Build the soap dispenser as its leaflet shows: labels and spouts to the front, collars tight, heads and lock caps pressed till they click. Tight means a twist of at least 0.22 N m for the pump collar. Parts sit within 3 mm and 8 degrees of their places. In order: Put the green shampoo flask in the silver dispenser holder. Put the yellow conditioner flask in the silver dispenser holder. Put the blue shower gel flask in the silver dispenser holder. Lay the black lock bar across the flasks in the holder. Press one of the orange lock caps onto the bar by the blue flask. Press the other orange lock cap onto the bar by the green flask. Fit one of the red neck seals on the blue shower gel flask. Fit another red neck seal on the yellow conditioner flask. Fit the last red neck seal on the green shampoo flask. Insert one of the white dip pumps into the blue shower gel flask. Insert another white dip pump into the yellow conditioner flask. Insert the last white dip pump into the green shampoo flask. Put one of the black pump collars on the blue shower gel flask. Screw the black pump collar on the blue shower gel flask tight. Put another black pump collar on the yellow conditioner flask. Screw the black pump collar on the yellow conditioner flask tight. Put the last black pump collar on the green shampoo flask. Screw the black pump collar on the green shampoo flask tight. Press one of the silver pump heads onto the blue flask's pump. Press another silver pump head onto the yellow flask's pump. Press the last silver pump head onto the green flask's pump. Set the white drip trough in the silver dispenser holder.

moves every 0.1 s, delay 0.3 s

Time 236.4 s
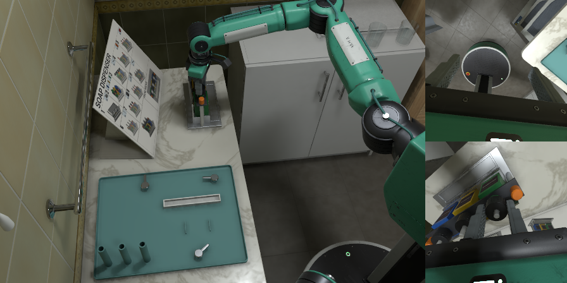C552 R493756502500600500470500405033e585685509 L537709295500600500444500583110e611676241

R501498499500503500500
R502499499500519500500
R502500500500537500500
R502501500500547500500
R502501500500549500500
R502501500500548500500
R502501500500548499500
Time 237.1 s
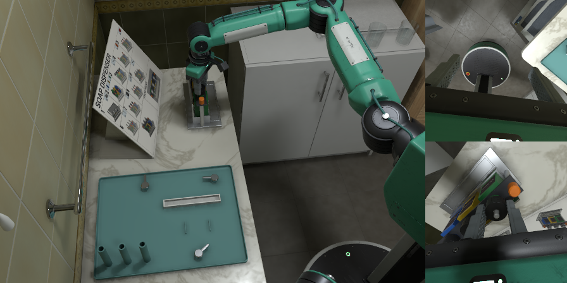C552 R493756502499600500439499421033e585684509 L537709295500600500444500583110e611676241

R502501500500548499500
R503501499500548499500
R503501499500549499500
R503500499499549499500
R503500499499548499500
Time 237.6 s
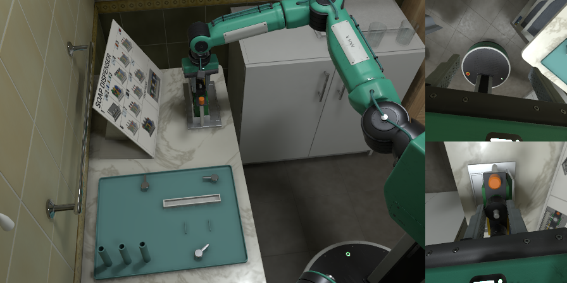C552 R492756502499600500400499495033e584681508 L537709295500600500443500582110e611676242

R503501499499548499500
R503501499499548499500
R503501499499549499500
R503500499499548499500
R504501498499548499500
